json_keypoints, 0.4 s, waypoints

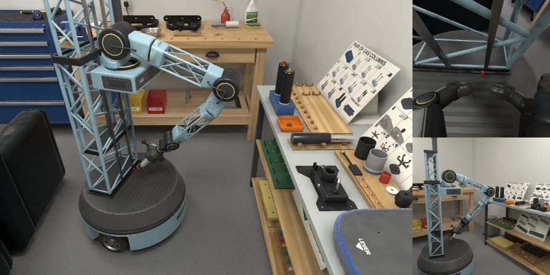R 40 68 378, -72 0 -70, 0 100 -1, 30, tips 0 -28 158, 30 123 159, 0 26 160, -30 125 157. Base. Camera 778 -1131 1450, -23 80 -55, 96 28 1
{"arm": {"points": [125.5, 68.2, 462.0, 39.6, 42.7, 378.4, 39.7, 93.0, 378.0], "thumb": [0.0, -28.1, 158.0], "index": [30.3, 122.9, 158.7], "middle": [0.0, 25.5, 159.9], "ring": [-30.3, 124.8, 156.6]}, "base": [0.0, 0.0, 0.000]}

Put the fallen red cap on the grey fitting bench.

{"arm": {"points": [125.5, 68.2, 462.8, 39.6, 42.4, 379.1, 39.7, 93.1, 378.7], "thumb": [0.0, -27.8, 157.9], "index": [30.3, 125.9, 156.4], "middle": [0.0, 25.8, 160.0], "ring": [-30.3, 125.2, 157.2]}}
